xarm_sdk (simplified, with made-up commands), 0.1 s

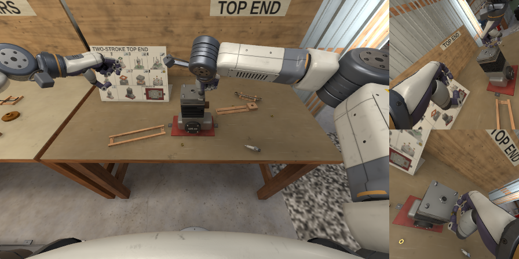R 584 -31 218, 0 1 -100, 98 -22 -1, 2, tips 18 35 105, 19 58 108, 6 45 63, -10 42 56, -22 42 51. L 581 280 292, 35 -36 -87, -61 62 -50, 20, tips 17 -22 106, 17 -71 108, 6 -43 74, -10 -40 66, -21 -39 59. Base. Head 0 50. Camera 126 0 566, 64 0 -77, 0 -100 0
right.set_servo_cartesian([583.8, -31.0, 217.9, -179.7, -0.3, 77.2])
right.set_gripper_position(16)
right.move_thumb(18.0, 34.7, 105.5)
right.move_index(19.5, 58.3, 108.3)
right.move_middle(6.4, 44.7, 62.5)
right.move_ring(-9.7, 41.9, 56.4)
right.move_little(-22.0, 42.1, 50.7)
left.set_servo_cartesian([580.7, 279.5, 292.3, -149.9, 0.0, -135.3])
left.set_gripper_position(176)
left.move_thumb(16.7, -22.4, 106.3)
left.move_index(16.7, -71.3, 107.7)
left.move_middle(6.3, -43.1, 73.8)
left.move_ring(-9.9, -39.8, 66.2)
left.move_little(-21.0, -39.4, 59.3)
base.move(0.0, 0.0, 0.0)
head.move(0.0, 50.4)

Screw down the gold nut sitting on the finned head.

right.set_servo_cartesian([582.2, -31.2, 216.4, -179.9, 0.2, 47.7])
right.set_gripper_position(0)
right.move_thumb(18.2, 40.4, 102.8)
right.move_index(19.4, 50.3, 104.3)
right.move_middle(6.4, 44.7, 62.4)
right.move_ring(-10.7, 42.7, 55.6)
right.move_little(-21.7, 42.1, 50.5)
left.set_servo_cartesian([580.9, 279.3, 292.3, -149.9, 0.0, -135.3])
left.set_gripper_position(180)
left.move_thumb(17.2, -21.7, 106.6)
left.move_index(16.1, -72.1, 107.5)
left.move_middle(6.3, -43.2, 73.9)
left.move_little(-20.8, -39.4, 58.8)
head.move(-0.1, 50.4)
